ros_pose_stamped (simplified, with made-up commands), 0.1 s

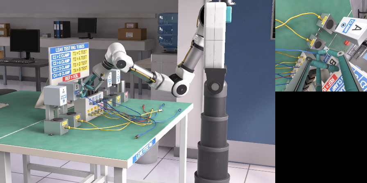R 652 -77 166, 65 -10 -75, 74 -12 66, 36, tips 0 53 154, 5 -9 196, -7 -8 196. Base. Camera -21 1854 562, 20 -96 -18, -98 -20 0
pose: {position: {x: 0.6525, y: -0.0766, z: 0.1659}, orientation: {x: 0.711, y: 0.608, z: 0.230, w: 0.268}}
gripper: {position: 0.0364}
thumb: {thumb_x: 0.0000, thumb_y: 0.0531, thumb_z: 0.1542}
index: {index_x: 0.0048, index_y: -0.0086, index_z: 0.1956}
middle: {middle_x: -0.0073, middle_y: -0.0080, middle_z: 0.1956}
base: {forward: 0.0000, left: 0.0000, turn_left: 0.000}

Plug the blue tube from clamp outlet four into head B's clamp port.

pose: {position: {x: 0.6579, y: -0.0783, z: 0.1664}, orientation: {x: 0.709, y: 0.607, z: 0.234, w: 0.272}}
gripper: {position: 0.0419}
thumb: {thumb_x: 0.0000, thumb_y: 0.0531, thumb_z: 0.1541}
index: {index_x: -0.0181, index_y: -0.0007, index_z: 0.1885}
middle: {middle_x: 0.0116, middle_y: 0.0009, middle_z: 0.1925}
base: {forward: 0.0001, left: 0.0000, turn_left: 0.000}
